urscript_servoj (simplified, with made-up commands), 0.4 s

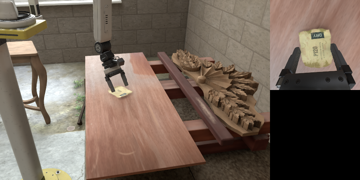R joints -32 72 112 -117 34 6, 461 109 215, 43 -31 -85, -59 -81 0, 68. Camera 683 -803 736, -14 85 -50, 99 16 0
servoj([-0.5577, 1.2536, 1.9489, -2.0406, 0.5878, 0.1065])
rq_move(0)

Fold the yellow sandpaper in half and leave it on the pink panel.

servoj([-0.5578, 1.2775, 1.9301, -2.0467, 0.5902, 0.1143])
rq_move(15)
